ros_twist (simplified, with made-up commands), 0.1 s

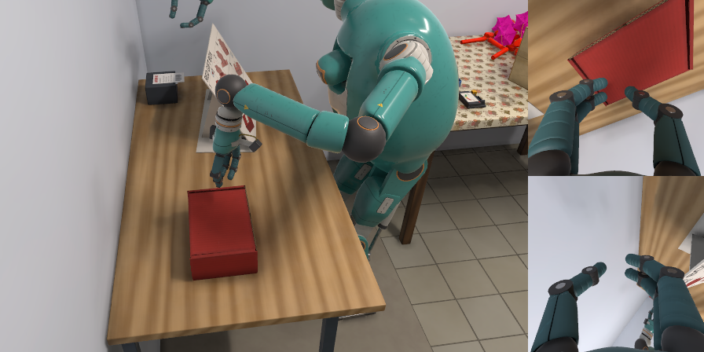R 593 -214 361, 69 38 -62, -70 10 -71, 26, tips 0 -22 146, 12 21 146, -12 20 146. L 512 349 171, 14 2 -99, 49 87 8, 24, tips 0 21 145, 12 -20 147, -12 -20 147. Base. Camera 542 1288 915, -11 -78 -62, -99 14 0

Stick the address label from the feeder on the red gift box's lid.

right_twist: {linear: {x: 0.000, y: 0.000, z: 0.000}, angular: {x: 0.00, y: 0.00, z: 0.00}}
right_gripper: {position: 0.026}
right_thumb: {thumb_x: 0.000, thumb_y: 0.000, thumb_z: 0.000}
right_index: {index_x: 0.000, index_y: 0.000, index_z: 0.000}
right_middle: {middle_x: 0.000, middle_y: 0.000, middle_z: 0.000}
left_twist: {linear: {x: 0.000, y: 0.000, z: 0.000}, angular: {x: 0.00, y: 0.00, z: 0.00}}
left_gripper: {position: 0.024}
left_thumb: {thumb_x: 0.000, thumb_y: 0.000, thumb_z: 0.000}
left_index: {index_x: 0.000, index_y: 0.000, index_z: 0.000}
left_middle: {middle_x: 0.000, middle_y: 0.000, middle_z: 0.000}
cmd_vel: {linear: {x: 0.010, y: -0.162}, angular: {z: 0.00}}
